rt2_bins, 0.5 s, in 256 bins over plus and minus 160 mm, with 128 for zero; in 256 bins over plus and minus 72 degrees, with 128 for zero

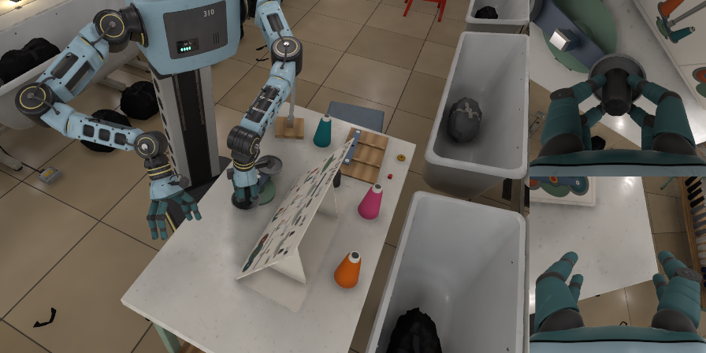R 542 -288 130, 64 -7 -77, 34 -87 36, 106, tips 18 -61 131, 19 61 131, -19 61 131, -19 -61 131. L 505 -63 78, 0 0 -100, 97 -23 0, 26, tips 19 20 130, 19 -22 131, -19 -12 129, -19 9 131. Base. Camera 1119 -396 942, -56 37 -74, 52 85 3

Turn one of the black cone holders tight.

0 128 128 128 128 128 128 14 128 128 128 128 128 128 128 128 128 128 128 128 128 128 128 129 128 85 229 128 128 128 128 128 128 128 127 129 128 128 128 128 128 128
